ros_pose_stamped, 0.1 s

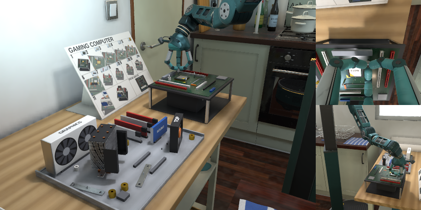R 336 -414 131, 0 0 -100, -89 -46 0, 7, tips 0 -12 136, 9 5 136, -11 6 136. Base. Camera 431 759 488, 0 -91 -41, -100 0 0
pose: {position: {x: 0.3360, y: -0.4140, z: 0.1315}, orientation: {x: 0.855, y: -0.518, z: -0.001, w: 0.001}}
gripper: {position: 0.0071}
thumb: {thumb_x: 0.0000, thumb_y: -0.0124, thumb_z: 0.1363}
index: {index_x: 0.0094, index_y: 0.0054, index_z: 0.1364}
middle: {middle_x: -0.0107, middle_y: 0.0062, middle_z: 0.1360}
base: {forward: 0.0000, left: 0.0000, turn_left: 0.000}

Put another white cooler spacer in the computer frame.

pose: {position: {x: 0.3350, y: -0.4132, z: 0.1224}, orientation: {x: 0.855, y: -0.518, z: -0.002, w: 0.000}}
gripper: {position: 0.0000}
thumb: {thumb_x: 0.0000, thumb_y: -0.0064, thumb_z: 0.1323}
index: {index_x: 0.0014, index_y: 0.0004, index_z: 0.1304}
middle: {middle_x: -0.0037, middle_y: 0.0012, middle_z: 0.1300}
base: {forward: 0.0001, left: 0.0000, turn_left: 0.000}
